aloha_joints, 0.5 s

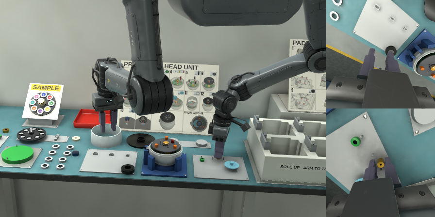R joints 10 31 -67 87 -39 -56 46, 228 -136 29, 0 0 -100, 83 -56 0, 21. L joints -26 -4 8 113 -9 -87 4, 276 272 157, 0 0 -100, 7 -100 0, 27. Torso joints 690. Base. Camera -968 487 780, 87 -29 -40, -30 -95 4
[-0.452, -0.065, 0.142, 1.976, -0.154, -1.517, 0.067, 0.29, 0.169, 0.540, -1.165, 1.517, -0.674, -0.969, 0.805, 0.22, 0.690, 0.000, 0.000, 0.000]

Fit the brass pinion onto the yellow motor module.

[-0.452, -0.065, 0.142, 1.976, -0.154, -1.517, 0.066, 0.29, 0.151, 0.543, -1.114, 1.594, -0.768, -1.028, 0.860, 0.11, 0.690, 0.000, 0.000, 0.000]
